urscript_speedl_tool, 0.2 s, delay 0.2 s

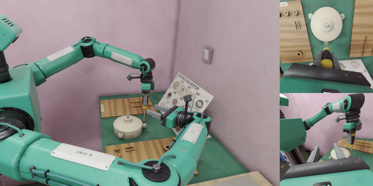R 69 389 692, -80 3 60, 61 -1 80, 50. L 41 459 912, -1 100 0, 3 0 100, 29. Base. Camera 651, 1 41 91, 100 -2 0

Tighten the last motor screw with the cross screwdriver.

speedl(in_tool([0.000, 0.000, 0.000, 0.00, 0.00, 0.00]), a=5) # right
rq_move(138) # right
speedl(in_tool([0.000, 0.000, 0.000, 0.00, -0.01, 2.07]), a=5) # left
rq_move(211) # left
set_base([0.000, 0.000, 0.00])
